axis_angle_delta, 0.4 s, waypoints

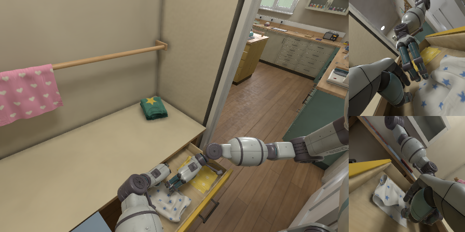R 454 17 749, 33 39 -86, 5 90 43, 21, tips 22 37 153, 30 78 155, 6 79 154. L 526 29 749, 21 -36 -91, 4 93 -36, 20, tips 21 -38 153, 30 -78 154, 5 -79 154. Base. Camera 226 414 1526, 46 -64 -61, -75 -65 12

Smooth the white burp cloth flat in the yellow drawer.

right position: 0.0 0.3 -1.4; rotation: -0.73 0.68 -0.07 0.7; gripper: 2.1; thumb: 0.0 0.0 0.0; index: 0.0 0.1 0.0; middle: 0.0 0.0 0.0
left position: 0.2 0.4 -1.2; rotation: 0.85 0.34 0.40 0.5; gripper: 2.0; thumb: 0.0 0.0 0.0; index: 0.0 0.0 0.0; middle: 0.0 0.0 0.0
base: 0.0 0.0 0.0
